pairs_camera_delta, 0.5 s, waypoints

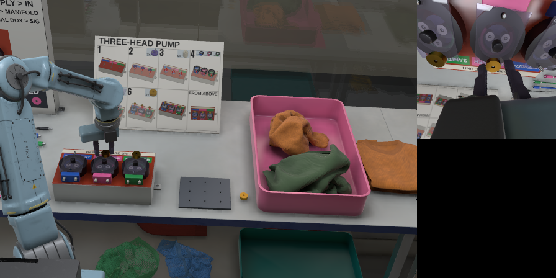R -283 30 1669, -5 79 61, -94 17 -29, 30. Camera 1177, 5 -79 -61

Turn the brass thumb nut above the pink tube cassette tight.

position x=+4 y=-12 z=-11 rotation rx=+0.0 ry=-1.0 rz=-0.8 grip=+1
